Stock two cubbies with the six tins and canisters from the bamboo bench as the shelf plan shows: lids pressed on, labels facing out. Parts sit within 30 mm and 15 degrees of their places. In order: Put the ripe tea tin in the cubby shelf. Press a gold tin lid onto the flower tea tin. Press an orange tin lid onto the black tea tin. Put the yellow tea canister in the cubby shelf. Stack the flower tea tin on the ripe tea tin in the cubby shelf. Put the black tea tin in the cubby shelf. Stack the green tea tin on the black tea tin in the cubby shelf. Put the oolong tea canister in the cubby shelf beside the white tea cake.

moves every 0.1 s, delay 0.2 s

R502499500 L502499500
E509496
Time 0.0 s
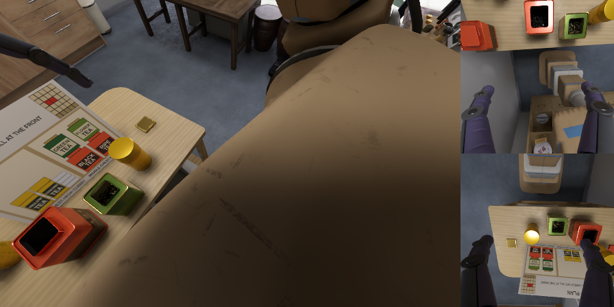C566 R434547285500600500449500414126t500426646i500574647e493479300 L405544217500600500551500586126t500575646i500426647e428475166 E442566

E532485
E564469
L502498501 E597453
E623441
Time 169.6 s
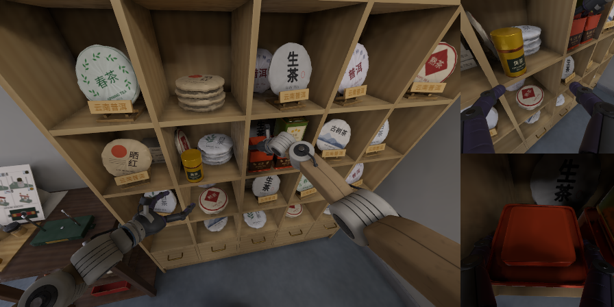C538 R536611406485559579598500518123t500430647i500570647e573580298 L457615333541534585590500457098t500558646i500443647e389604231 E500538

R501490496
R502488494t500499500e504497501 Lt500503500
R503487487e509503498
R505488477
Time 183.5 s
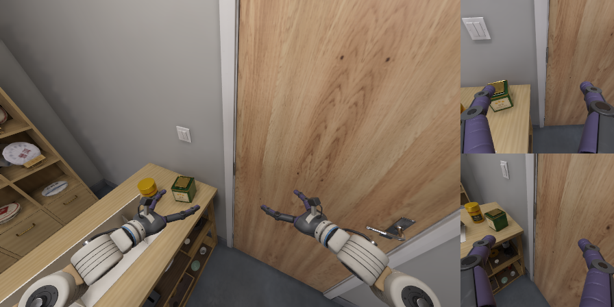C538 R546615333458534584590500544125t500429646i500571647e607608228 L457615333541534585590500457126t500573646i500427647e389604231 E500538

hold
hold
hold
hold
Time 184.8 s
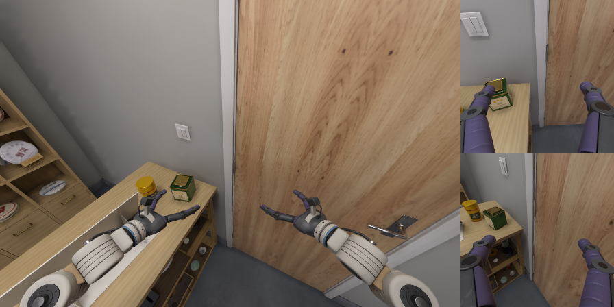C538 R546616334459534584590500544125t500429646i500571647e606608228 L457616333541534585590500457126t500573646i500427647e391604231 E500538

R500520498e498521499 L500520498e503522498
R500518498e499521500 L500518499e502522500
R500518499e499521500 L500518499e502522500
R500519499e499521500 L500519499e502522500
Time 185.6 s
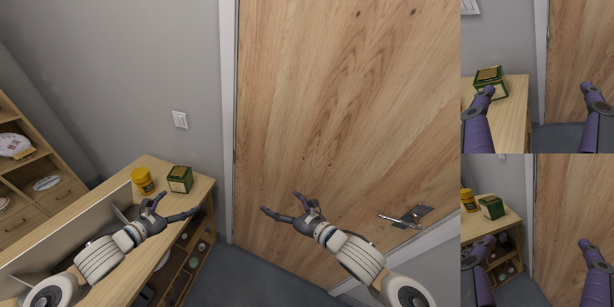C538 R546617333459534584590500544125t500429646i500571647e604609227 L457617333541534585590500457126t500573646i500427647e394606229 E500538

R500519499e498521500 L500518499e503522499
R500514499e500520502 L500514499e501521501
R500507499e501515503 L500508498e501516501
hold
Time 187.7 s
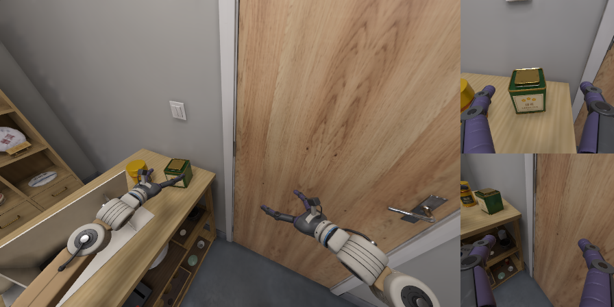C538 R546615333459534584590500544125t500429646i500571647e604610227 L431618372517527595598500482126t500573646i500428647e402609251 E500538

L498499502
hold
hold
L501502502
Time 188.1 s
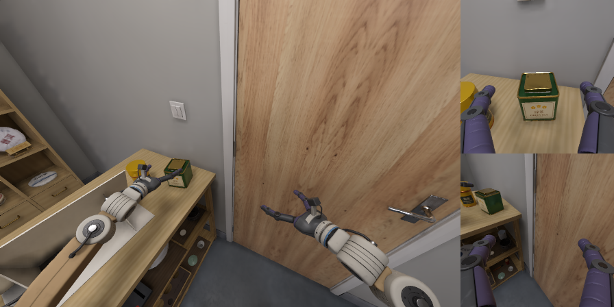C538 R546615333459534584590500544125t500429646i500571647e604610227 L429619374515526595599500484126t500573646i500427647e403609253 E500538

L502507506
L502514511
L503521517
L504526520501499500500
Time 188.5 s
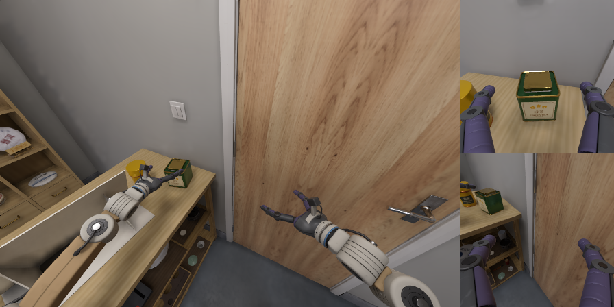C538 R546615333459534584590500544125t500429646i500571647e604610227 L430624379515526595599500484126t500573646i500427647e405609255 E500538

L504528521
L504526520
L503523516
L503520512
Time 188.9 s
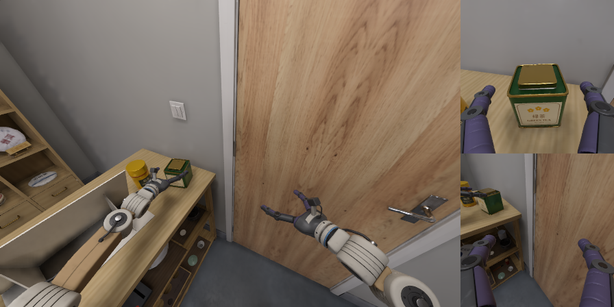C538 R546615333459534584590500544125t500429646i500571647e604610227 L431636388515525596599500485126t500573646i500428647e412608264 E500538

L502516509
L501511506
L500507503
L500503501
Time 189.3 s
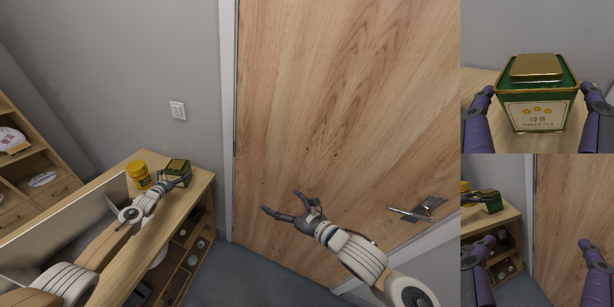C538 R546615333459534584590500544125t500429646i500571647e604610227 L432642392515525596599500485126t500573646i500428647e417606271 E500538

L500501500
hold
hold
hold
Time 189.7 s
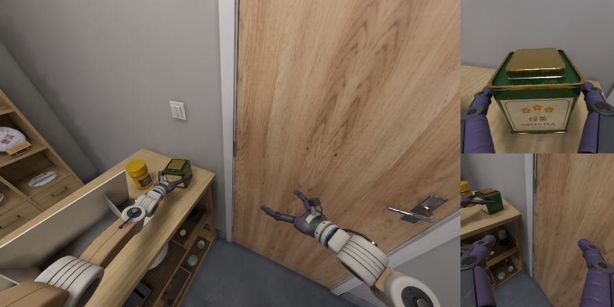C538 R546615333459534584590500544125t500429646i500571647e604610227 L432644392514525596599500485120t500569646i500432647e418605272 E500538

hold
Lt500495500i500505500
hold
Lt500495500
Lt500497500i500504500
Lt500497500i500504500
Li500504500
Lt500497500i500504500
Lt500497500i500504500
Lt500497500i500504500
Lt500497500i500504500
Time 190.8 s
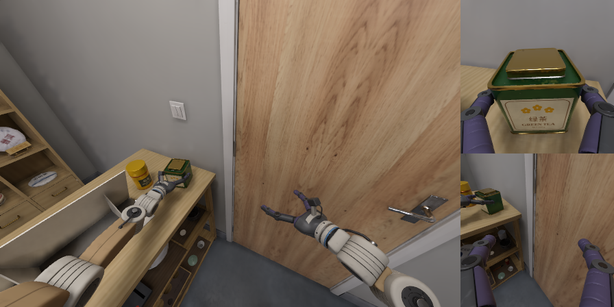C538 R546615333459534584590500544125t500429646i500571647e604610227 L432644392514525596599500485106t500562646i500440647e418605272 E500538

Lt500497500i500504500
Lt500497500i500504500
Lt500501500i500500499
Lt500494501i500512501
Lt500482501i500530500
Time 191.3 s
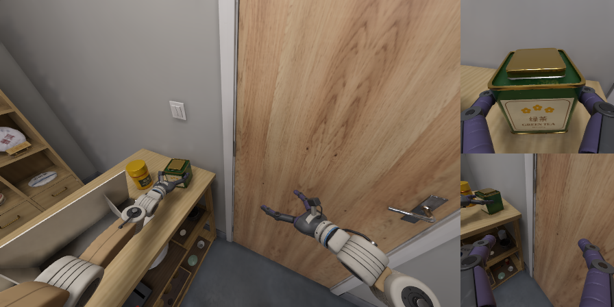C538 R546615333459534584590500544125t500429646i500571647e604610227 L432644392514525596599500485101t500560646i500442647e418605272 E500538

Lt500470500i500545496
L500497499t500470499i500544495
L501495499t500468498i500546493
L500488499
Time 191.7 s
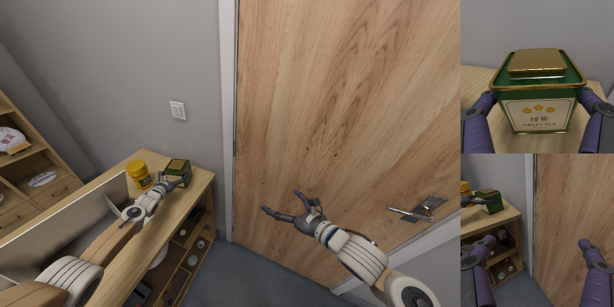C538 R546615333459534584590500544125t500429646i500571647e604610227 L432644392514526596599500485096t500558647i500445647e418605272 E500538

L499480499e491500497
L499473499e489499497
L500468499e490499497
L500468499
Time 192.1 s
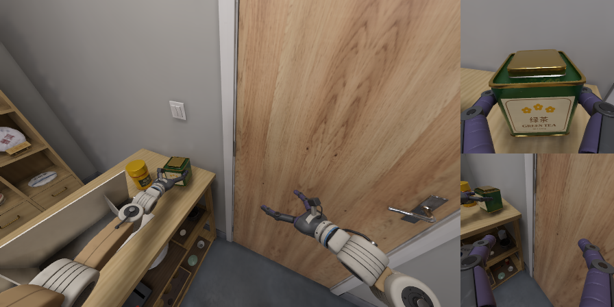C538 R546615333458534584590500544125t500429646i500571647e604610227 L432637392514526596599500485096t500558647i500445647e415605270 E500538

L500473499
L500483499
hold
hold
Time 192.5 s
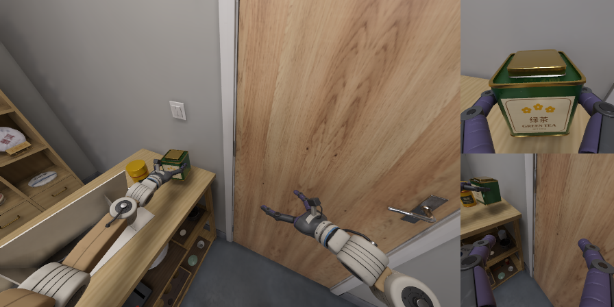C538 R546615333459534584590500544125t500429646i500571647e604610227 L432626392514526596599500485096t500558647i500445647e412605269 E500538

hold
hold
R500498498 L500497499
R500495498e499497501 L500494499e505498501
R500489499e499491501 L500488499e510494500
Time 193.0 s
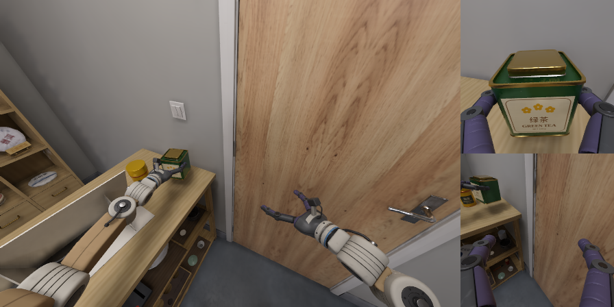C538 R546615333459534584590500544125t500429646i500571647e604610226 L432626392514526596599500485096t500558647i500445647e412605269 E500538

R500483499e498484501 L501482498e513487500
R500477499e499480502 L501476498e513482500
R500472499e501478504 L500471499e512481501
R500474499e501480504 L500473499e509481501
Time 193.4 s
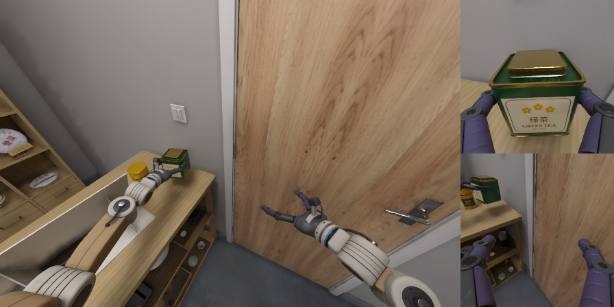C538 R546615333459534584590500544125t500429646i500571647e604611227 L432625392514526596599500485096t500558647i500445647e416608268 E500538

R500477499e500480502 L500475499e508480501
R500478499e499480501 L500478498e507480501
R500478498e499480501 L500478498e507479501
R500478498e500480502 L500477499e507480502
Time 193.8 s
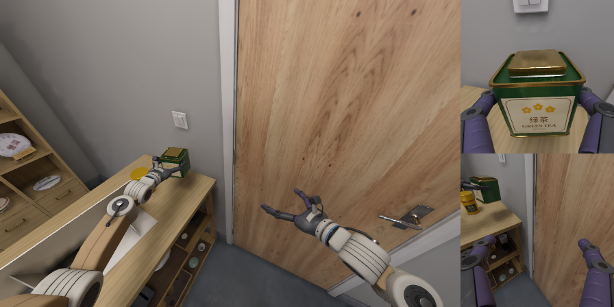C538 R546614333459534584590500544125t500429646i500571647e604611227 L432625393514526596599500485096t500558647i500445647e420609268 E500538

R500478499e500480502 L500476499e506480502
R500480499e499481501 L500479499e506480502
R500478499e499480501 L500478498e506479502
R500479499e498480501 L500478498e507479502
